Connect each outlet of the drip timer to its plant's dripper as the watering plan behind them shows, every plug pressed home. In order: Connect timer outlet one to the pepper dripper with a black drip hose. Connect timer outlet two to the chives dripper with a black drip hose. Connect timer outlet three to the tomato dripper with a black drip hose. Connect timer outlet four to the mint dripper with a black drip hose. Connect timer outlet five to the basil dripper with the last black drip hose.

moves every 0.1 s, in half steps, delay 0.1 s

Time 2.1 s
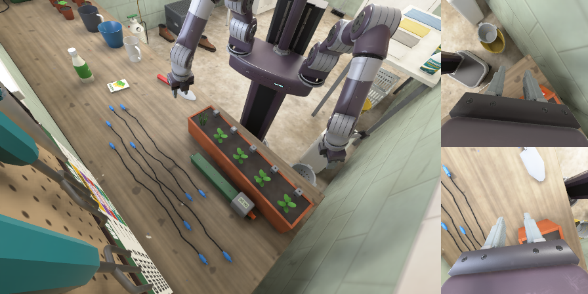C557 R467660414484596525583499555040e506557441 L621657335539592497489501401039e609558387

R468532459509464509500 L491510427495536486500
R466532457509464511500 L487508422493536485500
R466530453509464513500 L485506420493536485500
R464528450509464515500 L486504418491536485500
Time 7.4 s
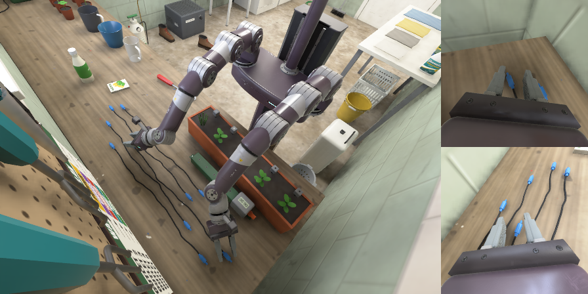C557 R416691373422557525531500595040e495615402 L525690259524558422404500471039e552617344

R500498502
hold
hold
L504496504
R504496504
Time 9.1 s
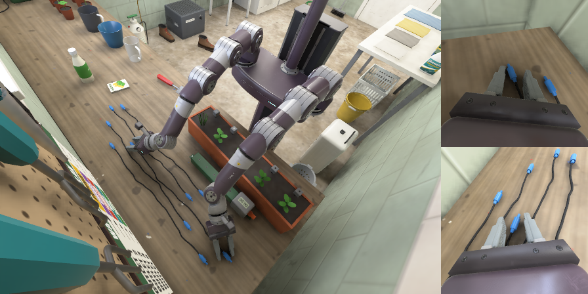C557 R416700373422557525530500595040e496625403 L525699261523557421404500472039e552626345

hold
R502498502500500500460
hold
hold
R500498500
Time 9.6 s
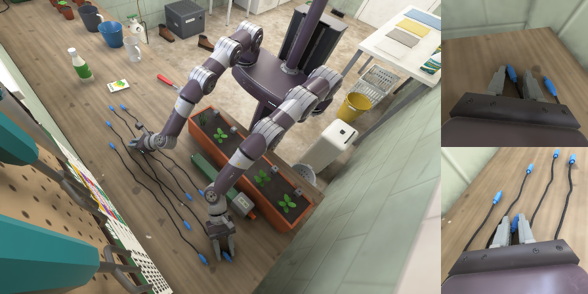C557 R416700374422557525531500595012e496625403 L525699261523557421404500472039e552626345

hold
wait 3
L504502496
L507500493500500500461
L509498493
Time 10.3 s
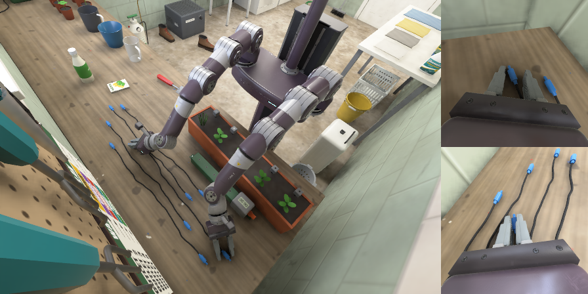C557 R416700374422557525531500595012e496625403 L525699260523557421404500472039e552626345

L507496495500500500500
hold
hold
hold
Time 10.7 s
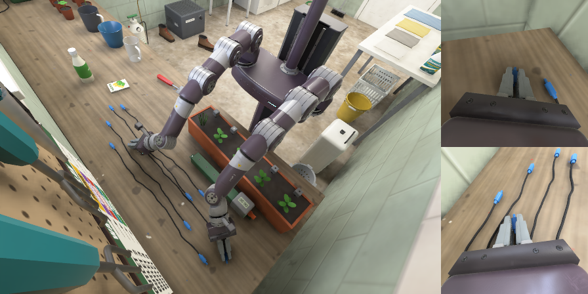C557 R416700373422557525530500595012e496625403 L525699259523557421404500472012e552626344

hold
hold
R502498504500500500527
hold
hold
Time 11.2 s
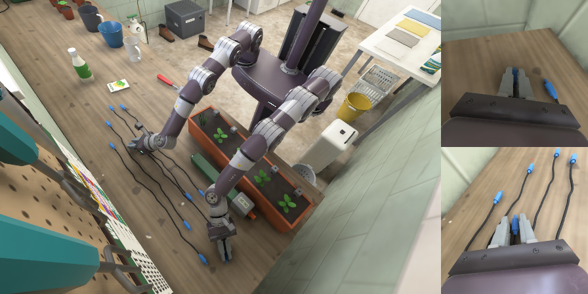C557 R416700373422558525531500595039e496625403 L525699259523557421404500472012e552626344

hold
hold
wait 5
R504498498
R509498495500500500461
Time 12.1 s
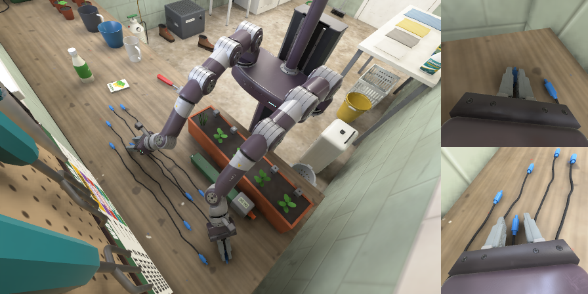C557 R416700373422557525531500595039e496625403 L525699259523557421404500472012e552626345

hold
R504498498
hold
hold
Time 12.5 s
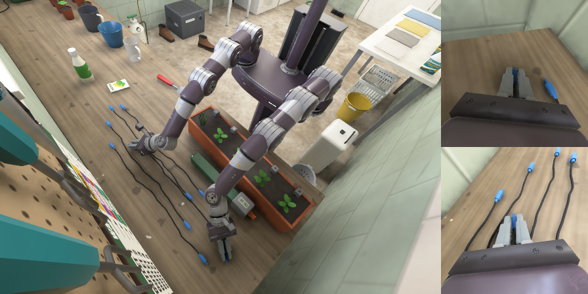C557 R417700372422557525531500595013e496625402 L525699259523557421404500472012e552626345

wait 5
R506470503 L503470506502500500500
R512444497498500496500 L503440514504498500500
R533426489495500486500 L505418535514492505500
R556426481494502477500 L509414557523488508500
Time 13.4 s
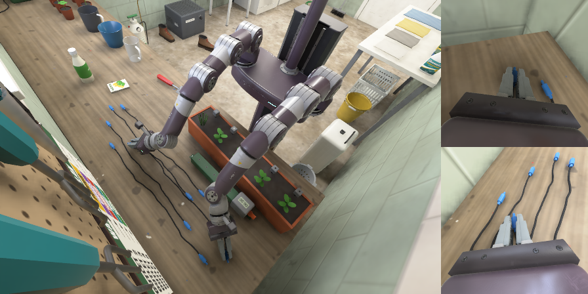C557 R419693371423559524530500595014e497613401 L525692261523559423404500472013e552612345

R575440475491504471500 L511420571529484509500
R585462472489504465500 L511436579533482511500
R587480472489506463500 L509450581535480513500
R587490474489506465500 L509458581535480513500
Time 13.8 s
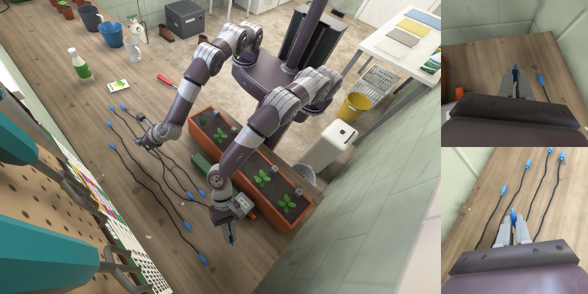C557 R434683365438575520532501595012e502597400 L527677276524575439408499462012e553589349

R586496478487508465500 L511462579535482515500
R586498480487510465500 L511462579535482515500
R586500482487512465500 L511462577535482517500
R586498482485512464500 L511462575534482519500
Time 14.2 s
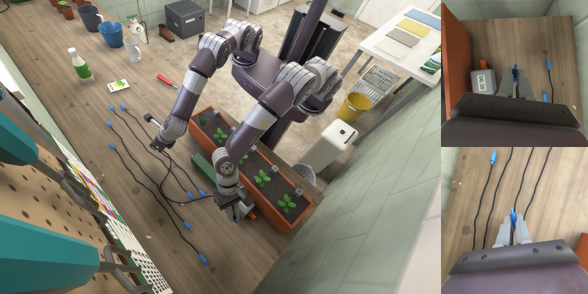C557 R452682360458589516538501593012e505590400 L529669292522589461413499450012e558575353

R586498482485512464500 L511462571532480519500
R586494482483514464500 L514460570532480521500
R586492480483514466500 L516458568532482521500
R586486478483514466500 L518456568530482523500
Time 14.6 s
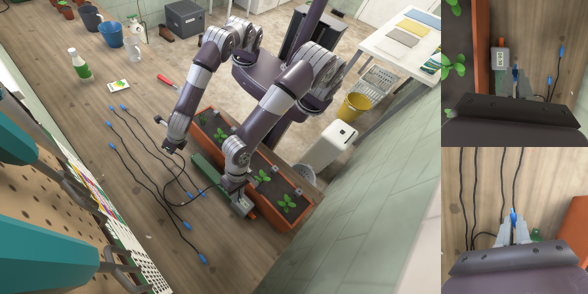C557 R469682356482598509547501588012e508584401 L531661306511598484421499439012e566563356

R585480472481514466500 L520456566530480523500
R585476468481514468500 L522456566528480525500
R584472462481514468500 L524460567528480525500
R584468456479512468500 L526464567526480525500
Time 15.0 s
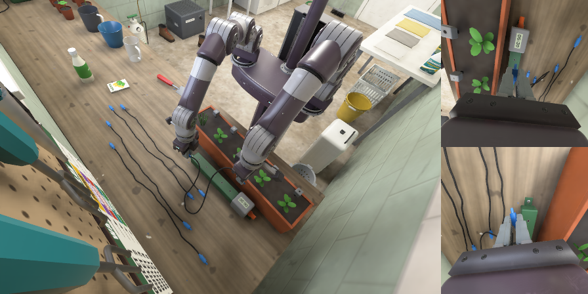C557 R487678349504600497556501583012e511579402 L535652320495600503431499428012e576553360

R583464446479510468500 L528466567524480526500
R584462440477508470500 L528472569523480528500
R585464434477506470500 L530478571523480528500
R585466428477504470500 L530486571521480528500
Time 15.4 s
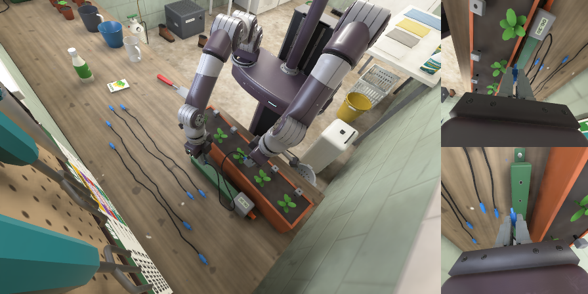C557 R504671337524595481561500579012e514578401 L541646333474595517442499418012e587545367

R586470420477500470500 L529498573519480528500
R580478419477500472500 L528510571517480528500
R564498436480500476500 L523524556514484521500
R544512456486500483500 L516534540509488515500
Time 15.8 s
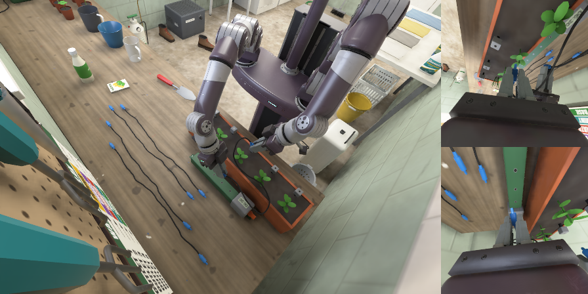C557 R521667321542585468562500578012e518585396 L547647348453585523455499411012e594544370

R522512476491498491500 L508526523
R509506491 L503512512502498504500
R502500498498500498500
R502498502
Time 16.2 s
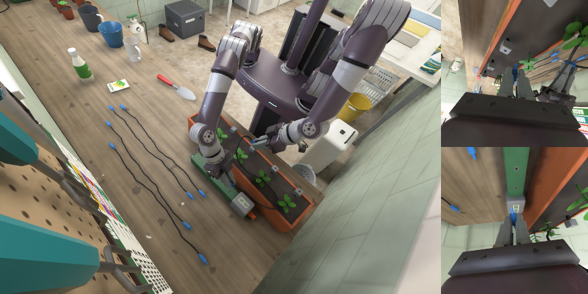C557 R525670316547581464561500579012e518589394 L548652351448582524458500409012e594545369

hold
hold
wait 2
L498498504
R498498504
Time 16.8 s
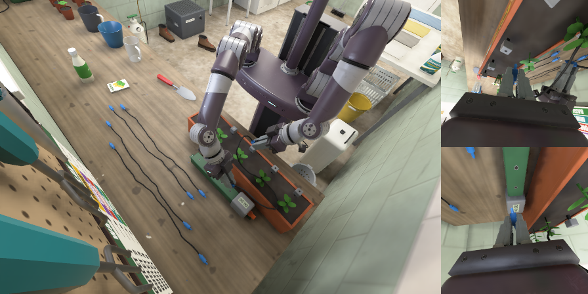C557 R525670316547581464561500579012e518589394 L548652351448582524458500409012e594545369

L498500504
hold
hold
hold
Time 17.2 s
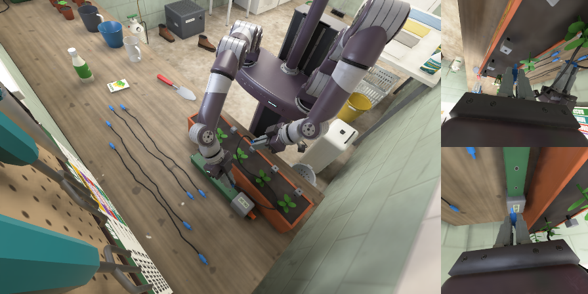C557 R525670316547581464561500579012e518590394 L548652351448582524458500409012e594546368

R496470504498504500500 L500482498497504494500
R489442505500508500500 L501466494493510489500
R481424510502514502500 L499464488490518483500
R475424514502518502500 L498472480488522477500
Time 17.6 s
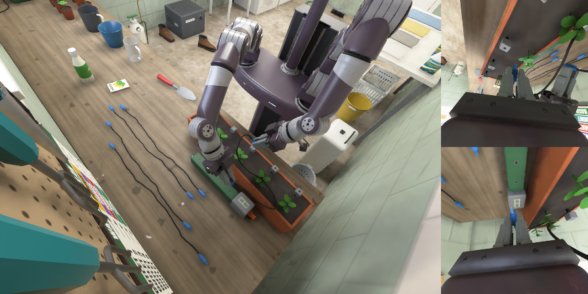C557 R523660316544581461566500575012e518582397 L548647350455586524452499412012e594543372

R470428515502520500500 L495480471484524474500
R468438517502520500500 L493486465482526476500
R468446521502518502500 L493488463482526476500
R470450523504518502500 L493488463480524476500
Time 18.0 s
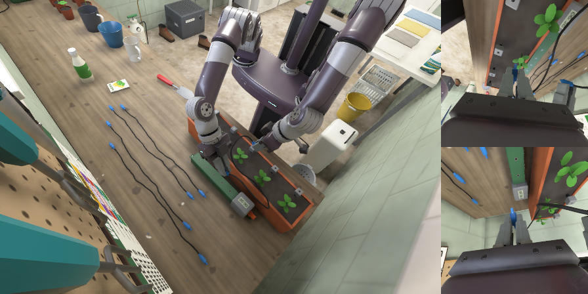C557 R516647320537581455576500565012e518570404 L547644342476595520436500423012e590542372

R470456525504518502500 L494488461478524478500
R469462529504516502500 L492488457476524480500
R467466533504514502500 L490490453476524480500
R464470537506514503500 L489488451476524480500
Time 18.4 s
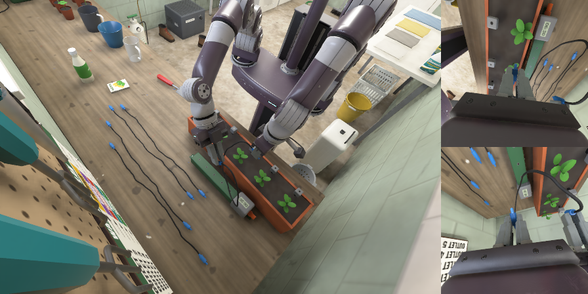C557 R509638325530583453584500554012e518563410 L545642332494600507424500435012e585544371

R464478539506512505500 L487488447474524481500
R464484543508510505500 L485486442471524483500
R463490549510510505500 L484486438471524483500
R461496553510508505500 L484486432471524483500
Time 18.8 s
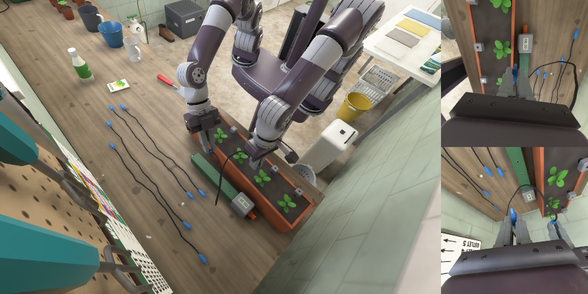C557 R501635334524586455588500547012e517557417 L542639320507599488413500450012e579547369

R458504558511504507500 L481486428469522485500
R456514566515500507500 L477484422469522487500
R451528574519496510500 L476484413467520489500
R444540579521490512500 L475486405467518489500
